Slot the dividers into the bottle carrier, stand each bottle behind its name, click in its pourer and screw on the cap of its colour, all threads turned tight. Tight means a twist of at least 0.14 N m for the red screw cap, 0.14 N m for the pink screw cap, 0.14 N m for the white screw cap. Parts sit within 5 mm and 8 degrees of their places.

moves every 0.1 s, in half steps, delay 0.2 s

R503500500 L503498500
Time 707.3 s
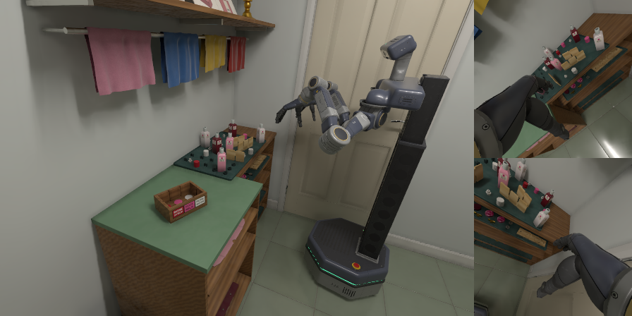C526 R620611632500600500416500555096t515488623i521606624m504606625r487607622l472604602e662607564 L574594549500600500583500445096t515512623i521394624m504394625r487393622l472396602e601584469

hold
Ri501500500r500489501l500498501
Ri502500500m501500500r500458494l502476507
Ri502500500m502500500r502437467l506446496
Rm502500500r503450447l507439468
Rr502477457l505462455
Rl501489465
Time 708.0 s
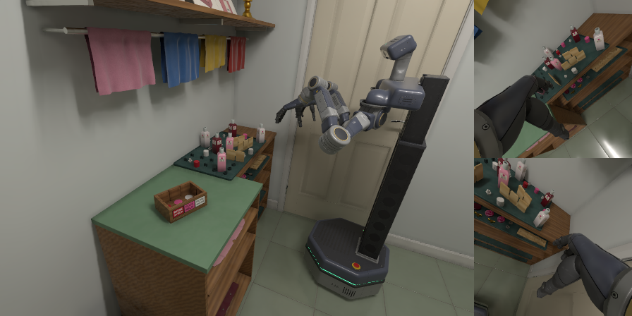C526 R620611632500600500416500555096t515488623i523605624m505606625r488550602l476562606e662607564 L574594549500600500584500445096t515512623i521394624m504394625r487393622l472396602e601584469

Rl500500486
Rr500500498l500501494
R503492503r500500498 L504492501
R503478503r500500498e499480502 L504480501e499482502
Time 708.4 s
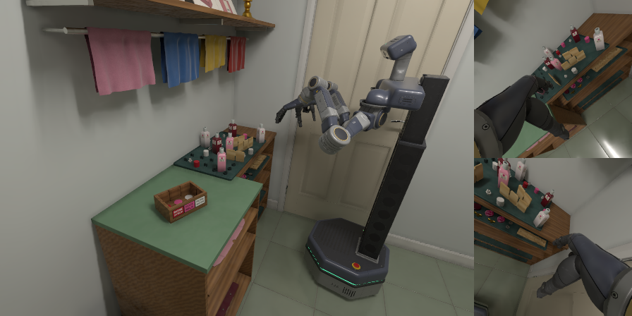C526 R620611632500600500416500555096t515488623i523606624m506606625r490539570l478538563e662607564 L574594549500600500583500445096t515512623i521394624m504394625r487393622l472396602e601584469

R503466500r500500498e503466500 L503466503e500466500
R503462500e504462498 L504462501e501462498
R504470501r500500498e501470498 L503470500e500472500
Rr500501499 L503484500e500486500
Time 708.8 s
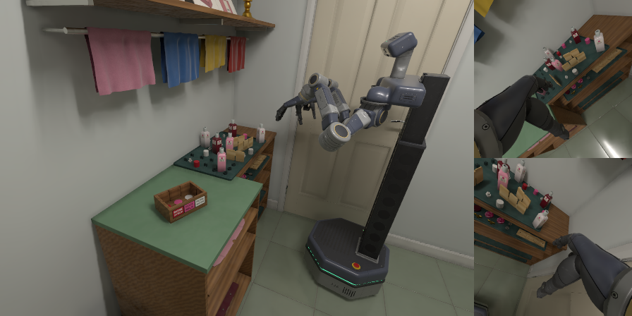C526 R620606632500600500416500555096t515488623i523606624m506606625r490539568l478539560e662601564 L574589550500600500583500445096t515512623i521394624m504394625r487393622l472396602e601578469

Rr500501499
hold
R503496500 L502496501
hold
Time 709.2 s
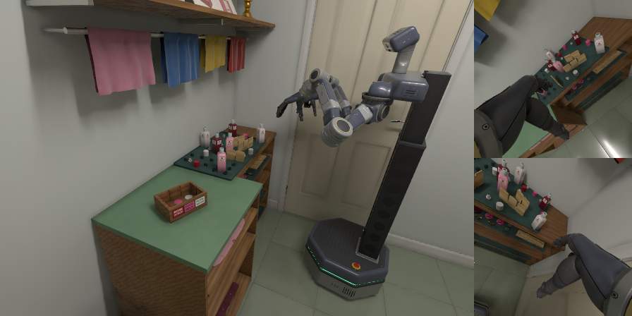C526 R620603632500600500416500555096t515488623i523606624m506606625r490540567l478539560e662599564 L574586549500600500583500445096t515512623i521394624m504394625r487393622l472396602e601576469

hold
B501503501
B504509504
B508516506
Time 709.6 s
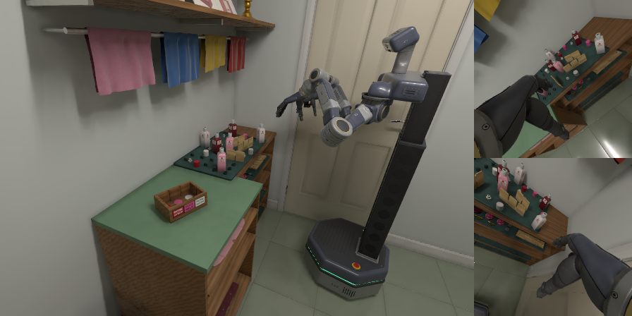C526 R620603632500600500416500555096t515488623i523606624m506606625r490540566l478539560e662599564 L574586550500600500584500445096t515512623i521394624m504394625r487393622l472396602e600576468

B511522509
B513528512
B516535514
B518540516
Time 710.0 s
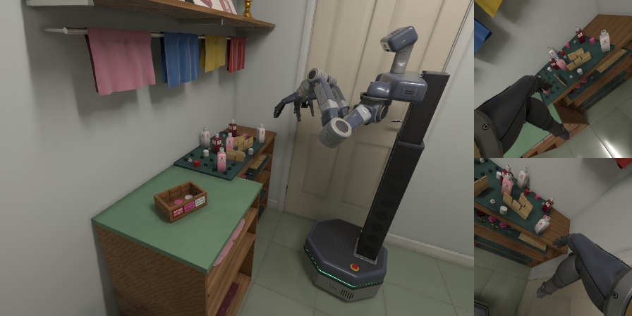C526 R611603626500600500415500553096t515488623i523606624m506606625r490540566l478539560e653599557 L567586543500600500585500447096t515512623i521394624m504394625r487393622l472396602e594576460

B521545518
B523549520
B524554522
B525557524
